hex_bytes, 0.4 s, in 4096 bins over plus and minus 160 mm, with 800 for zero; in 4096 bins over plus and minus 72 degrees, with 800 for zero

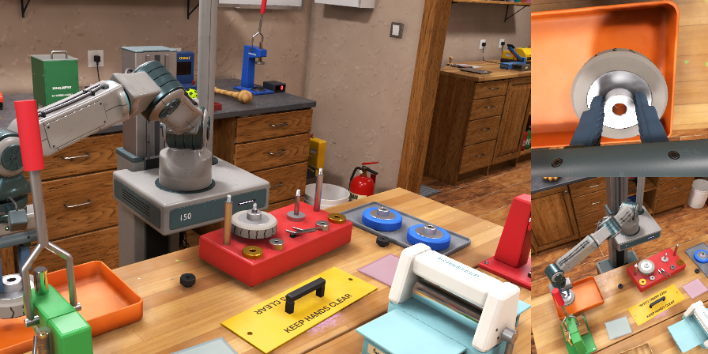R -389 502 828, 0 100 0, -76 0 -65, 31. Base. Camera 599, 2 33 94, 100 -7 0

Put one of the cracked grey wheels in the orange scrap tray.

7DB7F3969800800800FFF800800800
